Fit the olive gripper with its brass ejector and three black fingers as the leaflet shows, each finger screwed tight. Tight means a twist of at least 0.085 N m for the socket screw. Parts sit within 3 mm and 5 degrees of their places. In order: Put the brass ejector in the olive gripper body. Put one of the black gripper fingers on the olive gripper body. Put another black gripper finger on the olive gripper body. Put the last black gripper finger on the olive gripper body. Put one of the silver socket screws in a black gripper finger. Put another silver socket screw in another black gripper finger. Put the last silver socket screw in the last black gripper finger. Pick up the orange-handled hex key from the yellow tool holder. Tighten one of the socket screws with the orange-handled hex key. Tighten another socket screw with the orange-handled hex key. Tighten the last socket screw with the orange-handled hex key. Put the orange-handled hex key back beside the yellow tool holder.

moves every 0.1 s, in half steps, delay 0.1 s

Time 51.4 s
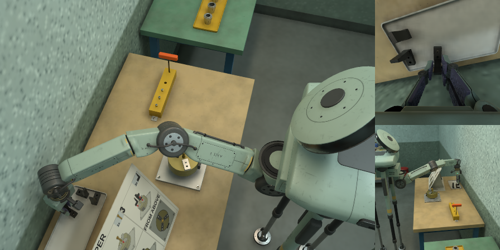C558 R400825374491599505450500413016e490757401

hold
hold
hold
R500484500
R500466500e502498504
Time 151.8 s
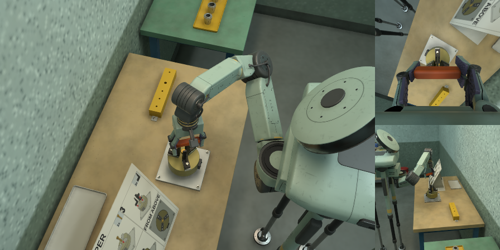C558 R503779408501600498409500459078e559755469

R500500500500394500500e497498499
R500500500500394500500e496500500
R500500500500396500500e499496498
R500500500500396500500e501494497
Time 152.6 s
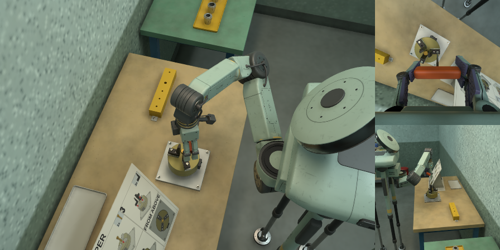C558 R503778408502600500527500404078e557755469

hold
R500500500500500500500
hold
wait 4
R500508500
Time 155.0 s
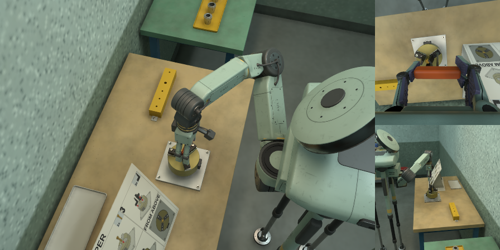C558 R503784408501600499454500411078e567748467

R500500500500604500500e504500500
R500500500500604500500e502506504
R500500500500604500500e502504504
R500500500500602500500e503502501
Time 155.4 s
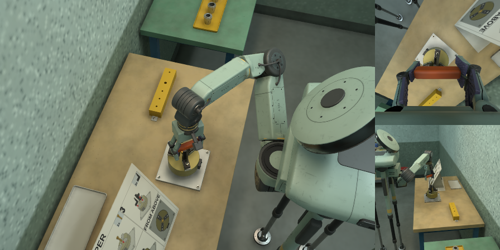C558 R503784408501600498405500469078e568747467

R500500500500604500500e501504502
R500500500500604500500e499506503
R500500500500604500500e503500501
R500500500500604500500e501502502
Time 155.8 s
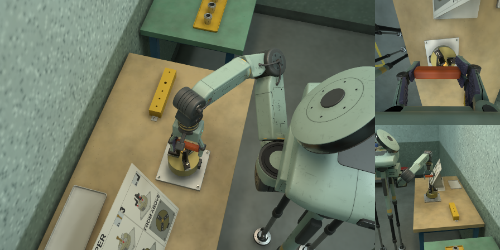C558 R503784408499600498410500544078e568748467

R500500500500602500500e496504502
R498500501500602500500e501496497
R498500501500604500500e503494496
R500500500501604502500e497500499
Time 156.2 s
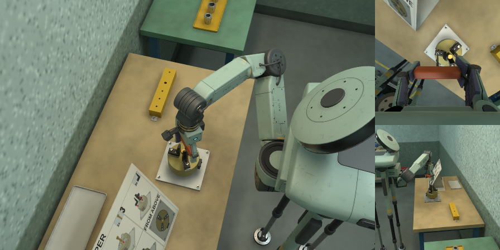C558 R503784408498600499477501597078e569748467

R500500500501602502500e497500499
R500500500500604500500e498496496
R498500501500606500500e495498498
R500500500500604500500e491502500
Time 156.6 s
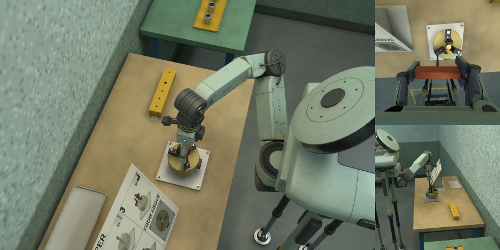C558 R503784408498600500543500590078e569747467

R500500500500604500500e495498498
R500500500500604500500e495498498
R500500500500604500500e491502500
R500500500500602500500e496498497
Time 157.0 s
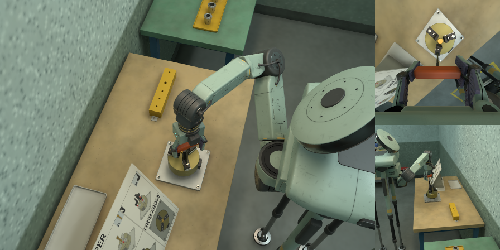C558 R503784408499600502594500535078e567747467

R500500500500604500500e500496496
R500500500500598500500e501496497
R500500500500562500500e497500499
hold
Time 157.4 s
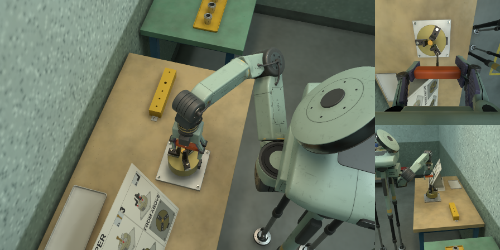C558 R503784408501600502594500465078e567747466

hold
R500500500500500500500
hold
R500494500500492500500
R500488500500482500500
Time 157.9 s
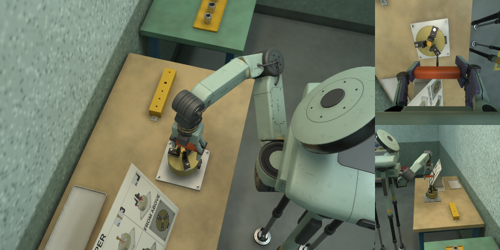C558 R503784408501600502592500461078e567747466

R500488500500472500500
R500494500500460500500
R500498500500432500500
R498500501500406500500e467538516
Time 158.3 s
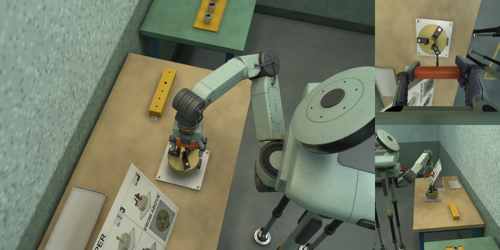C558 R503782408500600502599500486078e564750467

R498502501500392500500e484522509
R500500500500388500500e495510503
R502500499501390502500e500504500
R500500500501392502500e504500500
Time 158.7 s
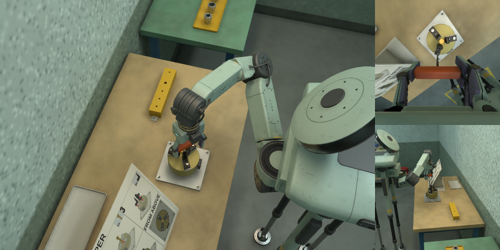C558 R503782408499600501579500561078e560755470

R500500500500390500500e507498501
R500500500500388500500e509496500
R500500500500390500500e506496499
R500500500500392500500e496506502
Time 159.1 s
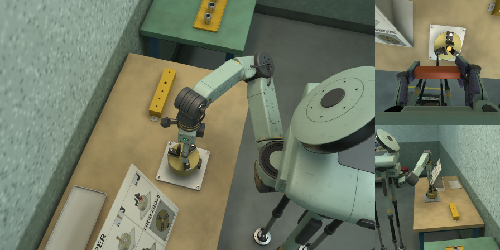C558 R503782408498600500509500600078e561755470

R500500500500390500500e495508503
R500500500500388500500e498504501
R500500500500390500500e504496498
R500500500500392500500e504494498
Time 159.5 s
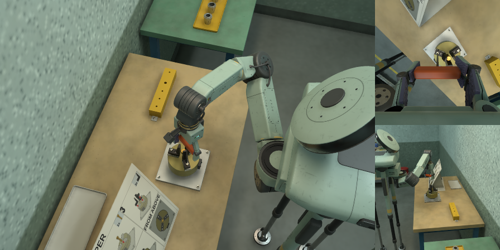C558 R503782408499600498426500567078e561756470

R500500500500392500500e497500499
R502500499500392500500e494504501
R502500499500390500500e496502500
R500498500500388500500e499494498
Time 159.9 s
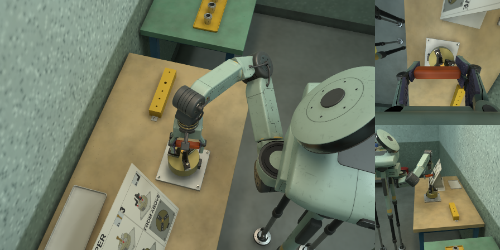C558 R503782408500600498400500503078e560756470

R500500500500390500500e501494497
R500500500500390500500e495500498
R500500500500388500500e495500498
R500500500500390500500e499494498
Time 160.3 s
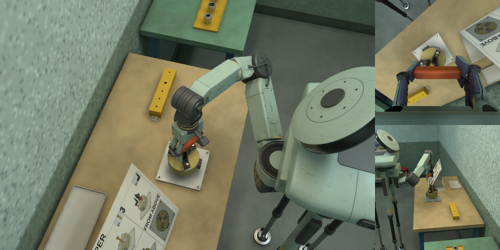C558 R503782408502600498430500429078e559756470

R500500500500388500500e501492497
R500500500501394502500e494504501
R500500500500418500500e497500499
R500500500500446500500e502498499
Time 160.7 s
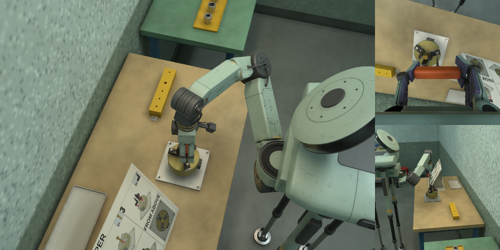C558 R503782408502600500502500400078e558756470

R500500500500474500500
R500504500500490500500
R500508500
R500510500
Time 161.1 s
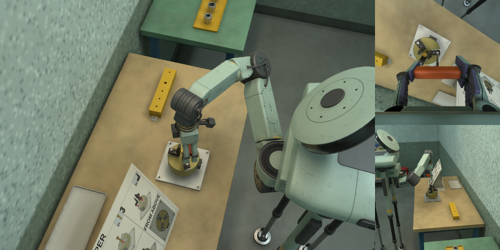C558 R503783408502600500520500402078e558756470

hold
hold
hold
R500500500500546500500e529468491
R500500500500590500500
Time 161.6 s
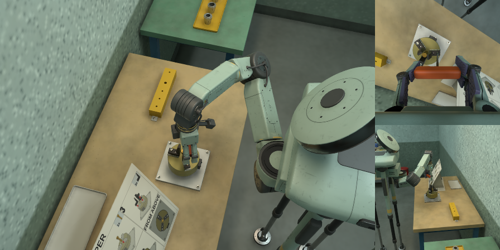C558 R503784408502600500520500402078e558757470

R500500500500606500500e547452481
R500500500500610500500e533468486
R500500500500610500500e518488495
R500500500500610500500e505502502
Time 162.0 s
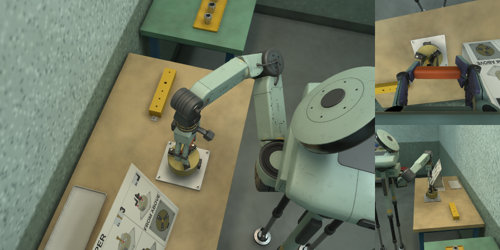C558 R503784408502600499440500420078e568747466

R500500500500608500500e500508504
R500500500500608500500e498508505
R500500500500610500500e504500500
R500500500500610500500e508496498
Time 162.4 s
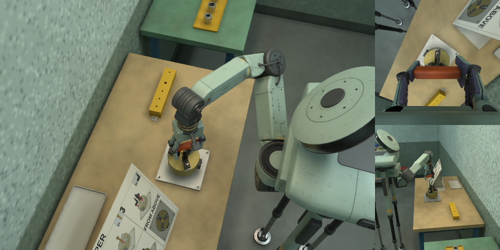C558 R503784408501600498402500479078e568748467

R500500500500610500500e504498498
R500500500500610500500e500502500
R500500500500608500500e496504500
R500500500500610500500e495506503
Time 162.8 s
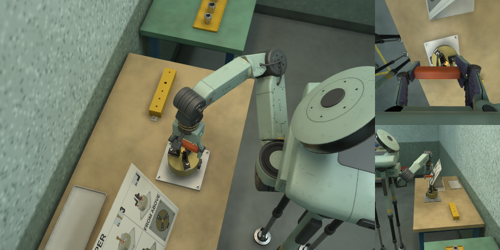C558 R503784408499600498418500557078e569747467

R500500500500612500500e494504501
R500500500500610500500e496502500
R498500501500608500500e502492495
R498500501500610500500e500492496
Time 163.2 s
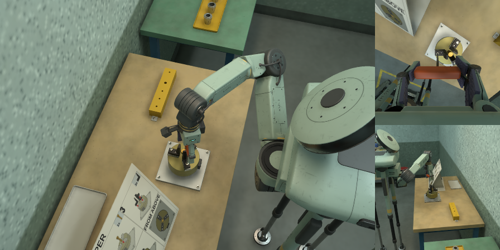C558 R503784408498600499486500599078e568748467

R500500500500610500500e495498498
R500500500502610499500e493500499
R500500500500612500500e493502499
R500500500500610500500e491502500
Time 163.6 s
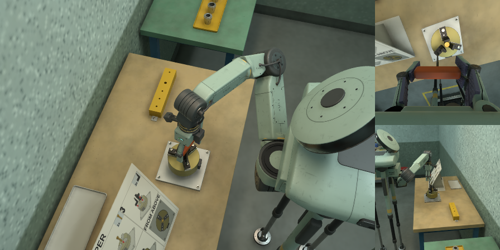C558 R503784408499600501570500571078e568747467

R500500500500610500500e500492496
R500500500500610500500e500492496
R500500500500612500500e496498497
R500500500500602500500e497498499
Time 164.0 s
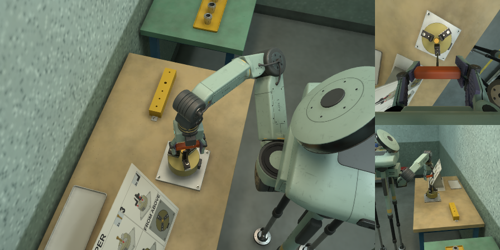C558 R503784408500600502600500507078e568746466

R500500500500566500500e499498498
hold
hold
R500500500500500500500
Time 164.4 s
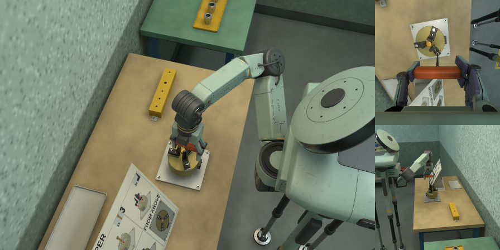C558 R503784408501600502591500459078e567746466

hold
hold
R500494500500490500500
R500488500500480500500
R500488500500472500500
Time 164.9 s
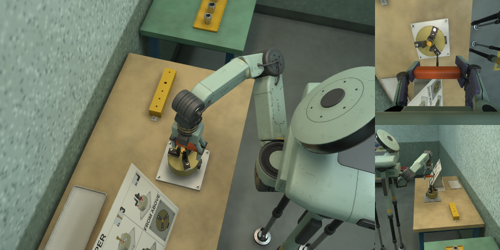C558 R503784408501600502593500463078e567746466

R500494500500462500500
R500498500500434500500
R498500501500406500500e465540515
R498502501500394500500e480526509
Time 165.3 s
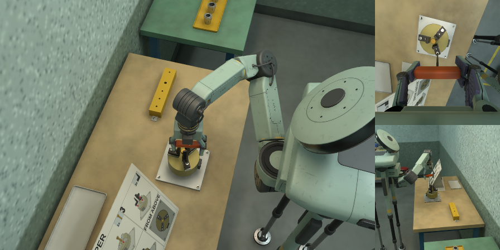C558 R503782408500600502600500502078e562752468

R500500500500388500500e495510503
R502500499501392502500e504500500
R500500500501390502500e509496500
R500500500500390500500e499506503
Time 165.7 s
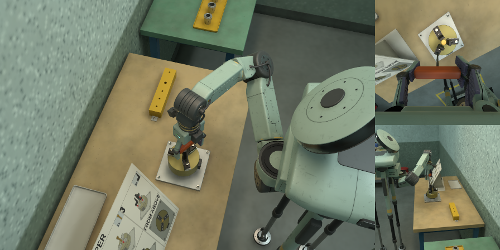C558 R503782408498600501567500574078e560755470

R500500500500388500500e495510503
R499500498500390500500e501504502
R500500500500390500500e506498499
R500500500500390500500e506496499
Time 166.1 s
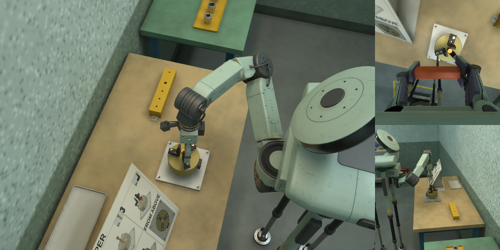C558 R503782408498600500482500598078e561756470

R500500500500388500500e501502502
R500500500500390500500e495506503
R500500500500390500500e498504501
R500500500500390500500e502496499
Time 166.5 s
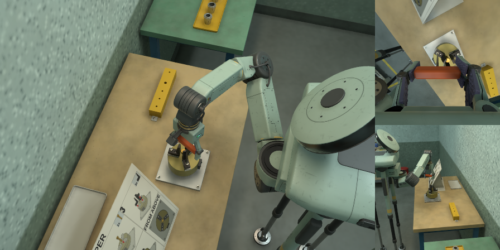C558 R503783408499600498422500562078e560757470

R500500500500388500500e504494498
R500498500500388500500e501494497
R502500499500388500500e493502499
R502500499500390500500e496500500
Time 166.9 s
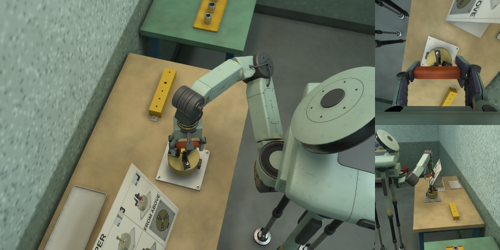C558 R503782408501600498403500475078e560756470

R500500500500388500500e499494498
R500500500500390500500e503490496
R500500500500390500500e493502499
R500500500501390502500e491504500
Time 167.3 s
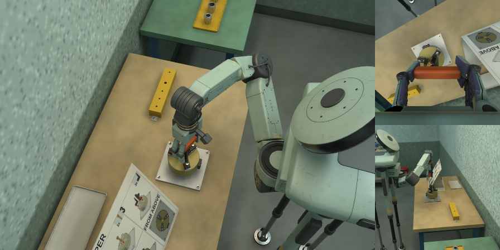C558 R503783408502600499454500411078e559756470

R500500500500396500500e497498499
R501500502500416500500e507488496
R501500502500444500500e505492497
R500502500500472500500
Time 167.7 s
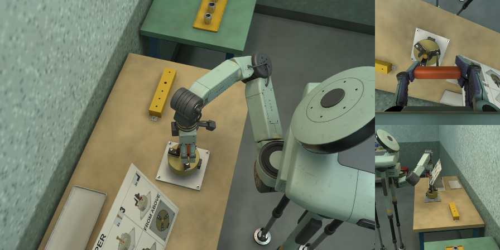C558 R503783408502600500510500400078e559755469

R499504498500490500500
R500506500
R500508500
R500506500
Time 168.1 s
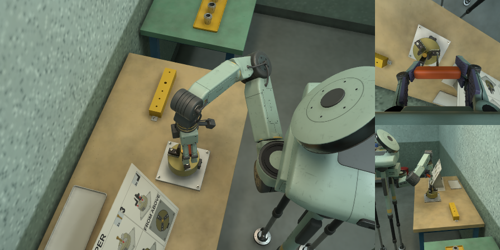C558 R503784408502600500518500402078e559756470

hold
R500500500
hold
R500500500500508500500
R500500500500546500500e531468490
R500500500500586500500
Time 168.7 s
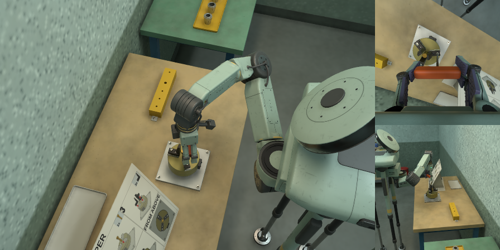C558 R503784408502600501515500401078e559756470

R500500500500604500500e547452481
R500500500500610500500e525480491
R500500500500610500500e507500501
R500500500500608500500e500508504
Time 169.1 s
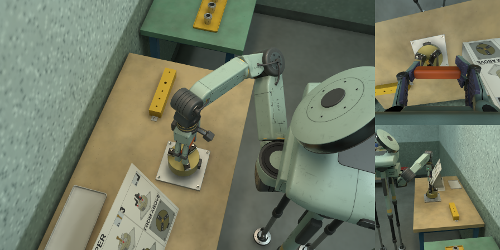C558 R503784408502600499446500416078e567747466

R500500500500608500500e507500501
R500500500500610500500e509498500
R500500500500610500500e505502502
R500500500500612500500e501504502
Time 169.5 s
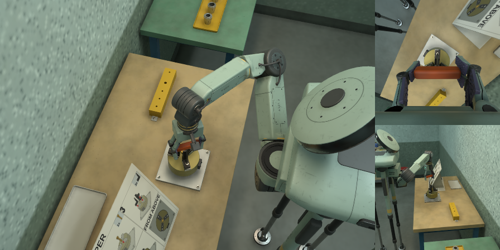C558 R503784408501600498402500480078e568747467

R500500500500610500500e499506503
R500500500500610500500e502500499
R500500500500608500500e505494497
R500500500500610500500e502498499
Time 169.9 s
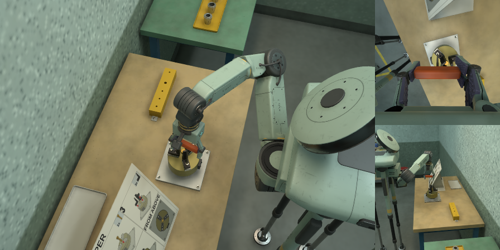C558 R503784408499600498419500558078e569748467

R500500500500608500500e496502500
R498500501500610500500e494502501
R500500500500608500500e493500499
R500500500500610500500e493502499
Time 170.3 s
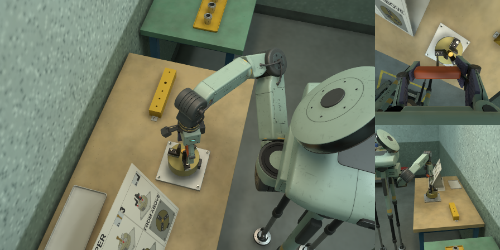C558 R503784408498600499498501600078e569748467

R500500500500608500500e493502499
R498500501500612500500e497494495
R498500501500610500500e497492495
R500500500500610500500e495498498
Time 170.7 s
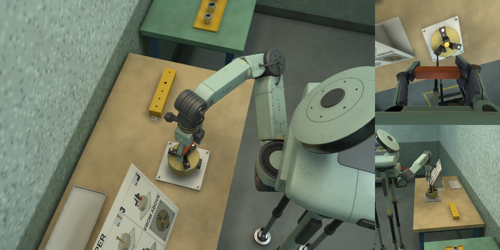C558 R503784408498600501564500577078e568748467

R500500500500610500500e491502500
R500500500500608500500e491504500
R500500500500608500500e498494496
R500500500500602500500e504490495
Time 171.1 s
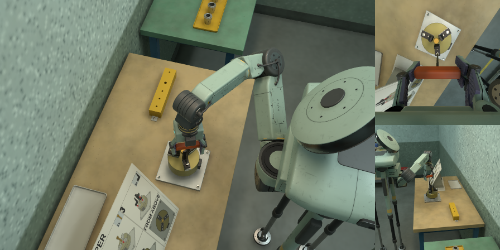C558 R503784408500600502600500506078e567747467

R500500500500562500500
R500500500500524500500e502498499
hold
hold
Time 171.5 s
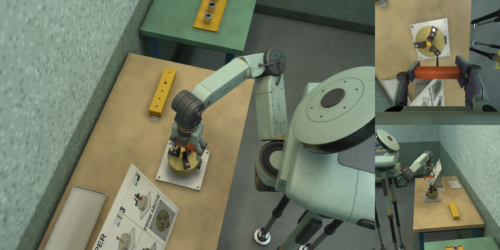C558 R503784408501600502591500458078e567746466

R500494500500492500500
R500488500500482500500
R500488500500472500500
R500494500500460500500
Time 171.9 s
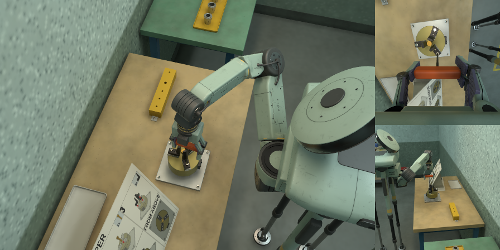C558 R503783408501600502593500464078e566747466

R500498500500434500500e462544518
R498500501501406502500e461546517
R498502501500394500500e483522507
R500500500502390499500e501504502
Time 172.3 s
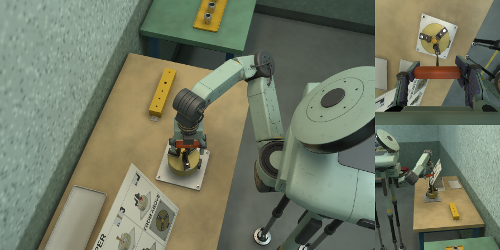C558 R503783408499600502599500511078e560754469

R501500497500390500500e509496500
R499500498500392500500e500506504
R500500500500390500500e497510504
R500500500500390500500e505506504
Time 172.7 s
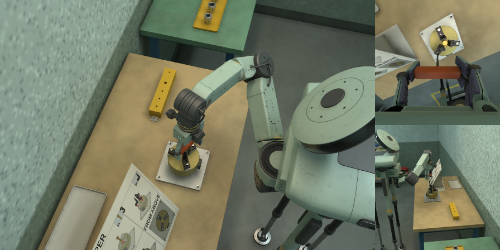C558 R503783408498600501560500580078e560755470

R500500500500390500500e508500502
R500500500500390500500e507498501
R500500500500392500500e501504502
R500500500500392500500e496506502
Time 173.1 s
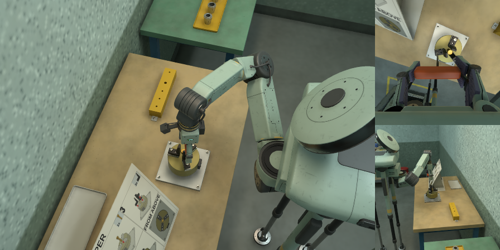C558 R503783408498600500481500598078e561756470

R500500500500390500500e499504503
R500500500500388500500e503498501
R500500500500388500500e504496500
R502500499500392500500e498502501
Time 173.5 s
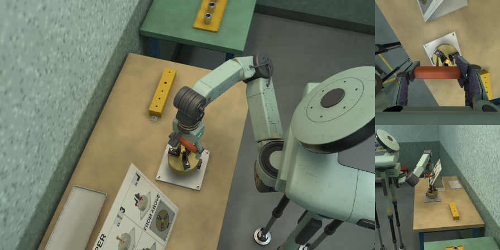C558 R503783408499600498415500553078e560756470

R502500499500390500500e496502500
R500498500500390500500e499496498
R500500500500388500500e501492497
R500500500500388500500e501492497
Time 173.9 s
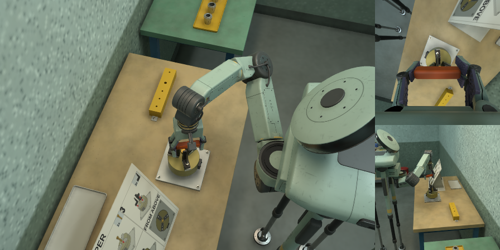C558 R503783408501600498403500475078e560756470

R500500500500390500500e493502499
R500500500500390500500e491504500
R500500500500390500500e497496499
R501500502500394500500e499496498
